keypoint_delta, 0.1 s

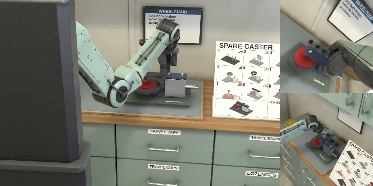R 98 763 1759, 0 100 0, 13 0 99, 34, tips 19 29 148, 31 82 150, 8 82 149, -13 52 68. Base. Camera 1788, 0 43 90, 100 0 0

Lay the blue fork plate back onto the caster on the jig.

R500505500502500514498500486t502525493i499488497m500489496r500500500 B500500500
